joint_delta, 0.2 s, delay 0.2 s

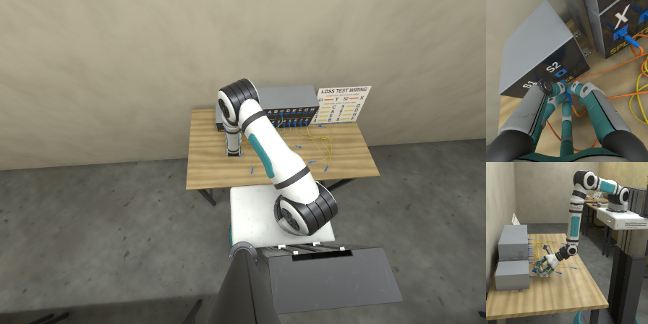R joints -29 67 108 -148 53 -4, 630 195 54, 84 -3 -55, -55 -1 -84, 28, tips 0 -12 147, 9 0 146, 16 22 141, -16 22 141, -9 0 146. Torso joints 867. Base. Camera 3 184 950, 41 -3 -91, -8 -100 0

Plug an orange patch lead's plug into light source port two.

R514503491478492531485t500506497i488498494m500500500r500500500l512498494
